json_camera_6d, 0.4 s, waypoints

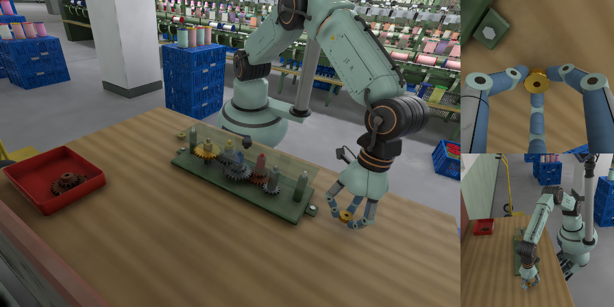R 272 144 567, -8 83 56, 95 23 -20, 26, tips 0 -20 147, 17 10 146, -19 11 146. Base. Camera 446, 8 -83 -55
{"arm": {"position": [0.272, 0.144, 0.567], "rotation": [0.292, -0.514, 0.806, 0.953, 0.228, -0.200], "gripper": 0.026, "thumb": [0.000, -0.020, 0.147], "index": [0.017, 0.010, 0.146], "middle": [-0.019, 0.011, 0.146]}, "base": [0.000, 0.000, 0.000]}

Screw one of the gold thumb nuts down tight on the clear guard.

{"arm": {"position": [0.255, 0.086, 0.544], "rotation": [-0.382, -0.538, 0.752, 0.921, -0.151, 0.360], "gripper": 0.011, "thumb": [0.000, -0.004, 0.139], "index": [0.000, -0.001, 0.136], "middle": [0.001, 0.001, 0.136]}, "base": [0.000, 0.000, 0.000]}
